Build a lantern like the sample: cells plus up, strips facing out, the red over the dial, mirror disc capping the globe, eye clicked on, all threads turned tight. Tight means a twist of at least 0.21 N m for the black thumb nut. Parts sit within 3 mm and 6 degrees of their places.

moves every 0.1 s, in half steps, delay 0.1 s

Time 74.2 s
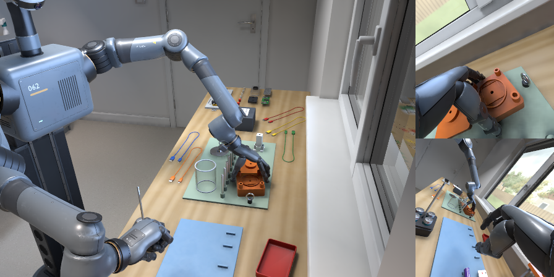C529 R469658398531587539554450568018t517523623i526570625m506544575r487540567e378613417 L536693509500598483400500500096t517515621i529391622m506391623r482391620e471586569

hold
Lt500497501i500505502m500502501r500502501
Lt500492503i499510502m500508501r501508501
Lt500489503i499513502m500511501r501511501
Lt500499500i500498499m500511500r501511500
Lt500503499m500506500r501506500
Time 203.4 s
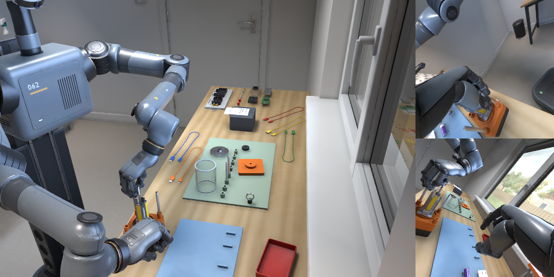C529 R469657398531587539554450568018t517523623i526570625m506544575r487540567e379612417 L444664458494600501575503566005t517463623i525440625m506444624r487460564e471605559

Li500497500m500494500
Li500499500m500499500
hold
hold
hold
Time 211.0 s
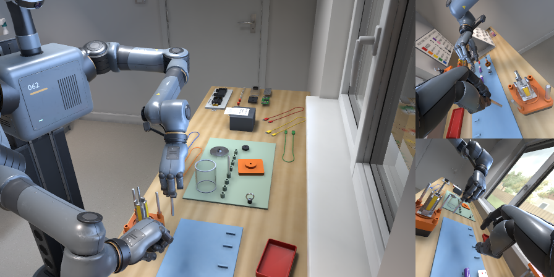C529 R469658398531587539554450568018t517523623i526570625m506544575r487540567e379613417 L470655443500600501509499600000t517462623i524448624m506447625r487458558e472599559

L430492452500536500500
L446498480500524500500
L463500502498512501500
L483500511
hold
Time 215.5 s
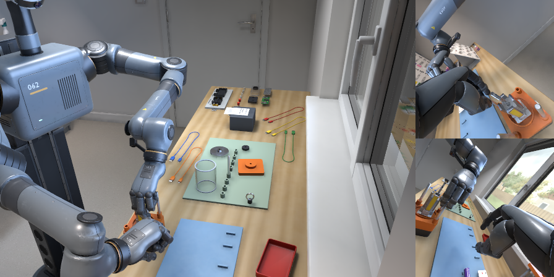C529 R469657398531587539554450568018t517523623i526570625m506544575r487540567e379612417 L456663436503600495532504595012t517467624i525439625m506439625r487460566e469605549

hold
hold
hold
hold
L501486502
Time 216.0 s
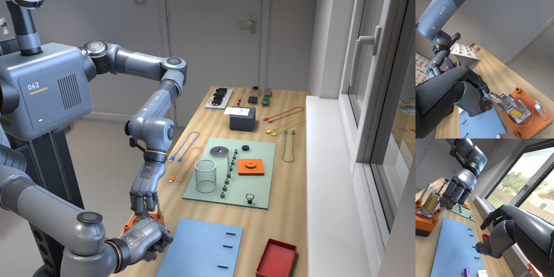C529 R469657398531587539554450568018t517523623i526570625m506544575r487540567e379612417 L456663436503600495532504595017t517470624i525436625m506436624r487459567e469605549

L502472504
L511460513
L520458528
L539470552
L553490577
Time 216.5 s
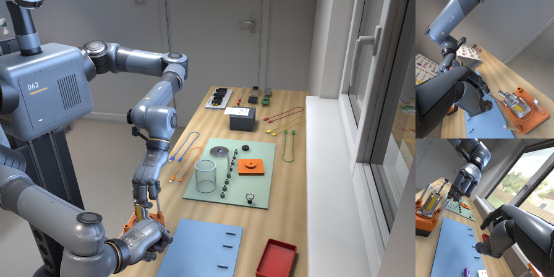C529 R469658398531587539554450567018t517523623i526570625m506544575r487540567e379612417 L459655440503600495532504595017t517470624i525436625m506436624r487459567e470602553

L560502587503500501500
L562506586e501486575
L562508586
L562512586504500503500
L559512585
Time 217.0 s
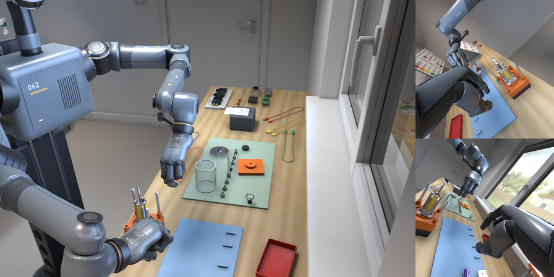C529 R469658398531587539554450568018t517523623i526570625m506544575r487540567e379612417 L475656463503600496532503595017t517470624i525436625m506436624r487459567e471599573

L561512584
L561514584503500501500
L561514584e487486546
L559514585503500501500
L561514584503500501500
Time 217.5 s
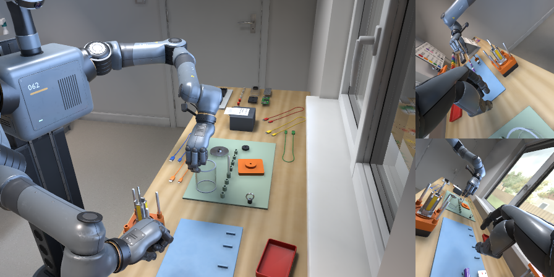C529 R469658398531587539554450568018t517523623i526570625m506544575r487540567e379613417 L491659486502600497532502595017t517470624i525436625m506436624r487459567e468597589

L561516584504500503500
L561516584
L559518585503500501500
L558518583
L555518578503500501500e495500509
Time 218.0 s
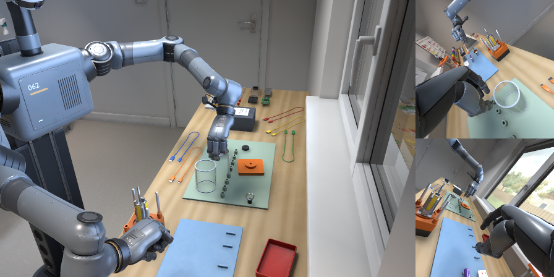C529 R469657398531587539554450568018t517523623i526570625m506544575r487540567e379613417 L507664508501600498532501595017t517470624i525436625m506436624r487459567e464597598

L551518573e496502506
L539514552e499500503
L523512533e500504500
L511506514
hold
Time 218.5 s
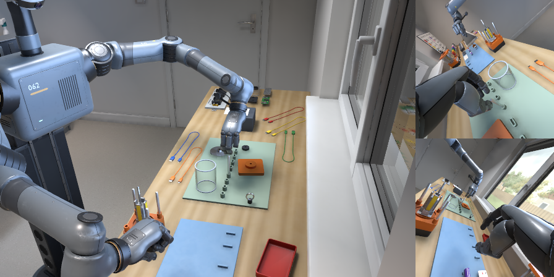C529 R469658398531587539554450568018t517523623i526570625m506544575r487540567e379613417 L518668523501600499532501595017t517470624i525437625m506436624r487459567e463598600

hold
hold
hold
L497510499501500502500
L496520497503502501500
L496530497
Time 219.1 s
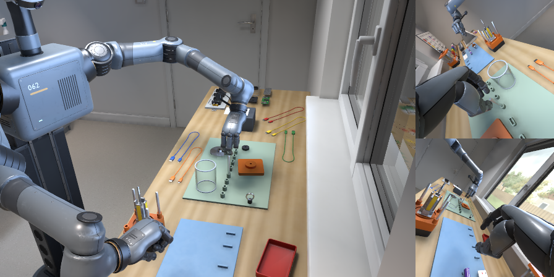C529 R469657398531587539554450568018t517523623i526570625m506544575r487540567e379613417 L518669523500600500532500595017t517470624i525437625m506436624r487459567e463598600

L496532497
L497530499
L498520501
L500510500
L500504500
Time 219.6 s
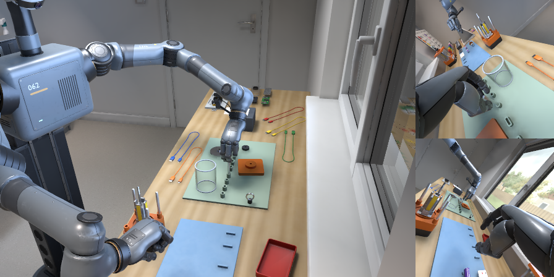C529 R469657398531587539554450568018t517523623i526570625m506544575r487540567e379613417 L517676522500600501533499594017t517470624i525437625m506436624r487459567e464602598

hold
Lt500497500i500504500m500503500
Lt500495500i499506500m500505500
Lt500495500i499506500m500505500
Lt500495500i499507500m500505500
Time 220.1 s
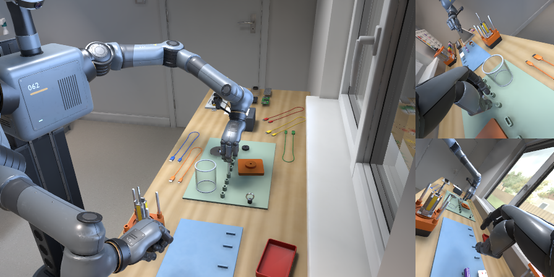C529 R469657398531587539554450568018t517523623i526570625m506544575r487540567e379613417 L517676522500600501533499594010t517467624i525441625m506440625r487459567e464602598

Lt500496500i499507500m500505500
Lt500496500m500505500
Lt500496500i500504499m500505500
Lt500498499i500503499m500501499
Lt501494497i500504498m500502498r500500498
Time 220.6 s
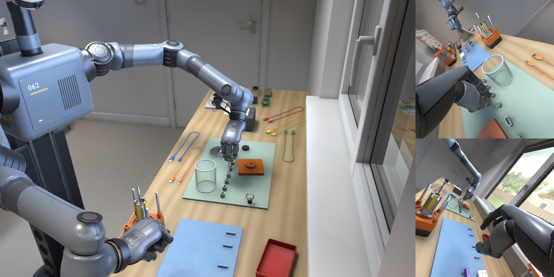C529 R469657398531587539554450568018t517523623i526570625m506544575r487540567e379613417 L517676522500600501533499594000t517463624i524448625m506445625r487459567e464602598

Li500503499r500500497
Lt500494498i500503499m500503499
L500498500t500496499i500502500r500500497
L500486500t500497500r500500497
L500472500r500500497
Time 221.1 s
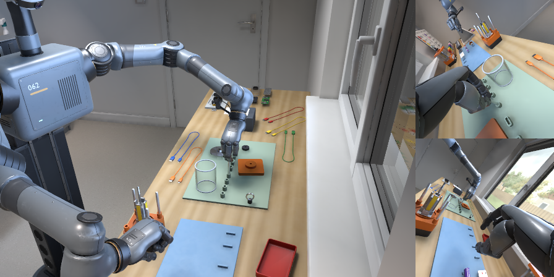C529 R469658398531587539554450568018t517523623i526570625m506544575r487540567e379613417 L517676522500600501533499594000t517462623i524450625m506445625r487459563e464602598

L499456498t500496499r500499498
L495446498
L486432494
L472424487e491458518
L449422478t500496499
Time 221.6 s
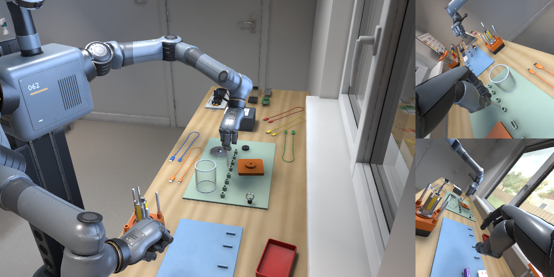C529 R469658398531587539554450568018t517523623i526570625m506544575r487540567e379613417 L515662521500600500533499594000t517461623i524450625m506445625r487458561e463597601

L434426470r500500499
L424434462t500495498m500504498
L418440455499498503500t500494498
L416448450r500500499
L417454447i500502499
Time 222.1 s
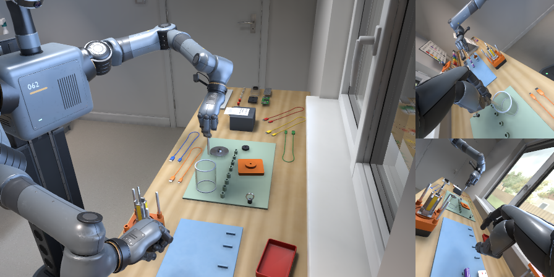C529 R469657398531587539554450568018t517523623i526570625m506544575r487540567e379612417 L496644512500600501532499595000t517461623i524450625m506445625r487458560e459587607

L418460442
L418464437e509486482
L419470433e516490472
L421472429e522500463
L424478426
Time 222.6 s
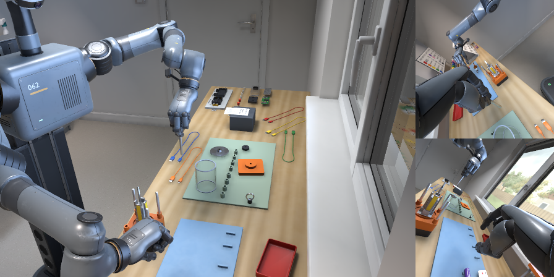C529 R469658398531587539554450568018t517523623i526570625m506544575r487540567e379613417 L474634495500600501532499595000t517461623i524451624m506445625r487458559e460583603

L427482422
L429488419
L434492414
L437500411
L440508409e523514409
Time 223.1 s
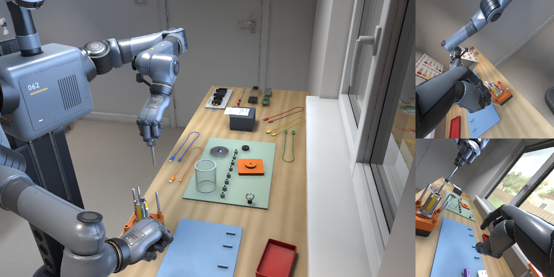C529 R469657398531587539554450568018t517523623i526570625m506544575r487540567e379613417 L455631473499600501532499595000t517461623i524451624m506445625r487458559e468587587

L447518408i500501500e515512404
L451526408e508514403
L457542412
L463556420
L474572437
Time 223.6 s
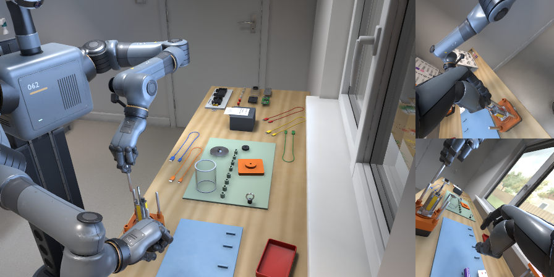C529 R469657398531587539554450568018t517523623i526570625m506544575r487540567e379612417 L441638449499600502532499595000t517461623i524451625m506445625r487458559e472591561

L484580457
L494566478497500499500
L499544494
L502524499
hold
